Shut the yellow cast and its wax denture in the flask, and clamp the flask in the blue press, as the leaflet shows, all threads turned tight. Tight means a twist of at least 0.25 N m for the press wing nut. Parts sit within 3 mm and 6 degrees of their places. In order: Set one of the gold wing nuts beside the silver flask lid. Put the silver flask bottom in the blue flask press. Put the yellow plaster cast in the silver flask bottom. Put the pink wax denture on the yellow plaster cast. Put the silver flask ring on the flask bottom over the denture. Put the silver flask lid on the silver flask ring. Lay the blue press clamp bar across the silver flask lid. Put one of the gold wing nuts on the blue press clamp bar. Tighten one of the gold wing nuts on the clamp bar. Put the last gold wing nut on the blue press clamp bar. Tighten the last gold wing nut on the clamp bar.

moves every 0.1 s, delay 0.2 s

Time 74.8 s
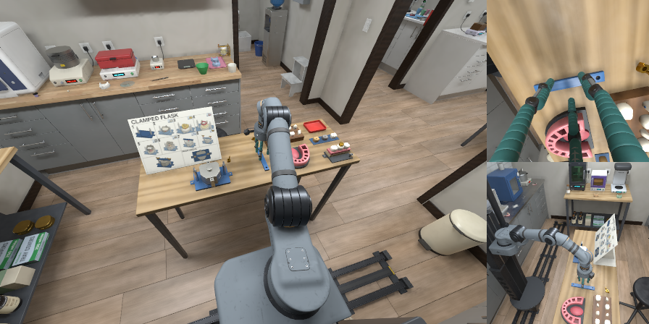C549 R525694434500600500429500570060e529596381

R501512500
R500505500
hold
hold
R500500500
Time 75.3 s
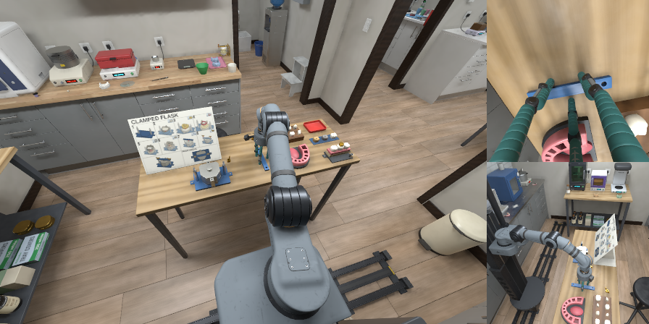C549 R525700434500600500429500570060e529600382

R500500500500500500460
R500500500500500500460
R500500500500500500460
R500500500500500500460
R500500500500500500460
R501500500500500500460
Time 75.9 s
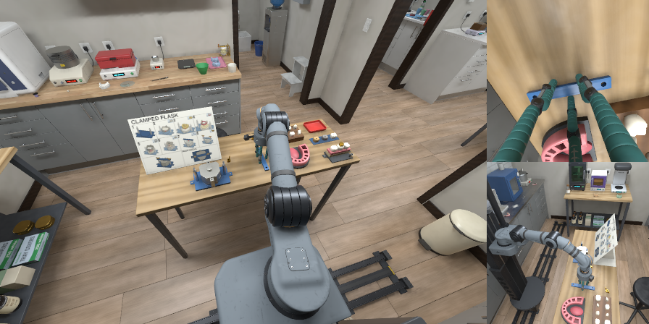C549 R525700434500600500429500570043e529600381

hold
hold
R500498500
R500490500
R500478500
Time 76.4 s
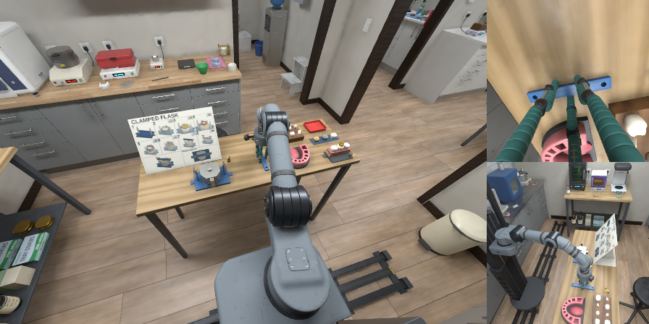C549 R525700434500600500429500570039e529600381

R499462499500501500500
R496450497500503500500
R485448493500509500500
R471455486500518500500
R456469480500526499500
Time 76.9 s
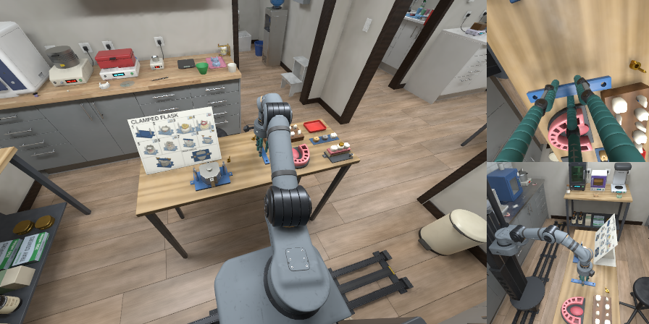C549 R523680433500600500434499575038e527586377

R447480476499531499500
R444486474499533500500
R446488474500534500500
R447488473500534500500
R447487474500534500500
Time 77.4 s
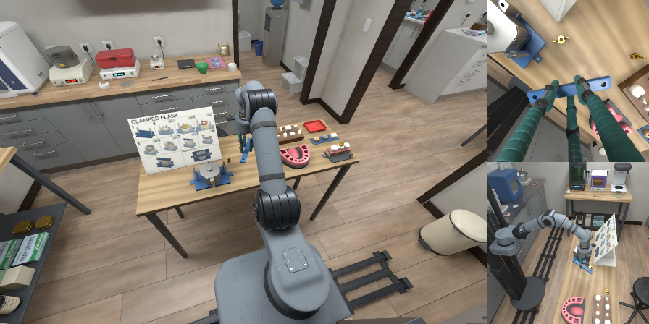C549 R497669420500600500485500599038e510572367

R447487474499534500500
R448489474499533500500
R450491475500532499500
R455493477500530499500
R466499483500522500500
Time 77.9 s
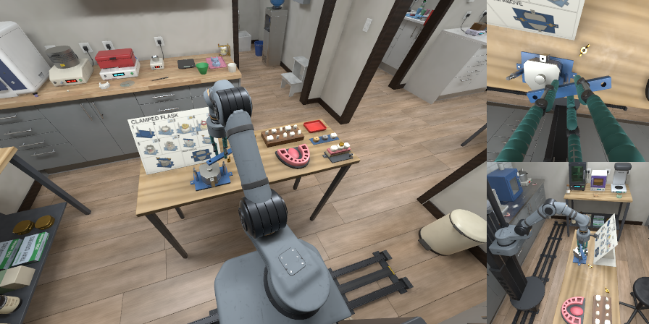C549 R471664407500600500540500591038e495568358

R478506489500514501500
R489508494500508501500
R495505497499505500500
R498502499
R499500499
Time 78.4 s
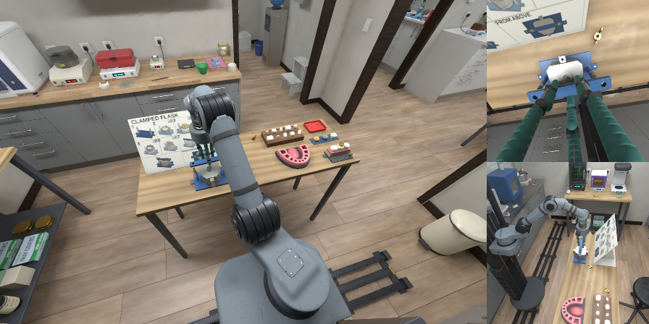C549 R457666399500600500567500574038e483568352

hold
hold
hold
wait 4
R500502500501500501500
R500506500502501502500
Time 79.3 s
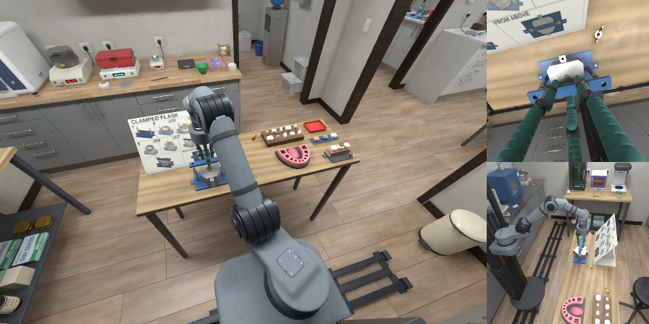C549 R457666399500600499568500574038e483569352

R500509499
R500510499500500501500
R500509500
R500507500
R500506500
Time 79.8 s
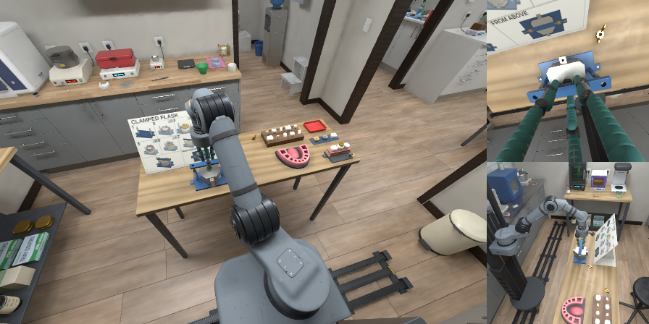C549 R457671399498600501568501573038e483570353

R500505500
R500503500
hold
hold
hold
